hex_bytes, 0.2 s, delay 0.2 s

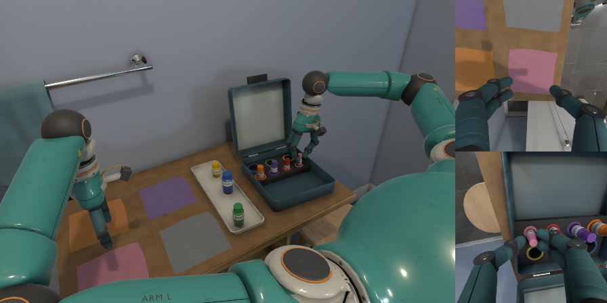R 208 531 796, -11 99 -6, -91 -12 -39, 17, tips 0 -17 145, 12 17 147, -12 17 147. L -281 452 428, -1 100 -1, 47 0 -88, 59, tips 0 39 145, 12 -38 147, -12 -38 146. Camera 593, -3 54 84, 100 5 0

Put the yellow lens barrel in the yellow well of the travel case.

80083A70A800800800D238007D47FC80082F80080082C80580080080080080080086A800800800800800800800800800
